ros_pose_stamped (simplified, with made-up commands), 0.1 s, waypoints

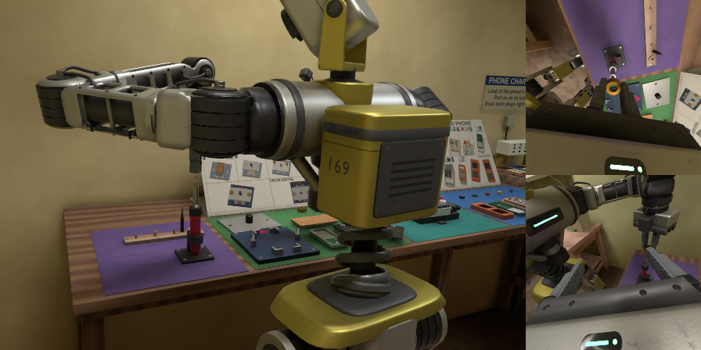R 320 -77 326, -35 91 -23, 92 38 8, 110. L 374 118 225, 0 0 -100, 84 -54 0, 24. Base. Camera -528 505 452, 82 -52 -24, -52 -85 5
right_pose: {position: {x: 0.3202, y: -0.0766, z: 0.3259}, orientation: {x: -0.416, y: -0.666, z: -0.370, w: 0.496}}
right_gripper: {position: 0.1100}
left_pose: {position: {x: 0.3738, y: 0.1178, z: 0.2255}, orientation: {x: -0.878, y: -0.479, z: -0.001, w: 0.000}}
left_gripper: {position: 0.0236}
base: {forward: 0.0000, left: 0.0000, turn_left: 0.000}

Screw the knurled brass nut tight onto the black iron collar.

right_pose: {position: {x: 0.3202, y: -0.0769, z: 0.3258}, orientation: {x: -0.416, y: -0.666, z: -0.370, w: 0.496}}
left_pose: {position: {x: 0.3731, y: 0.1176, z: 0.2051}, orientation: {x: -0.882, y: -0.471, z: 0.001, w: 0.000}}
left_gripper: {position: 0.0000}
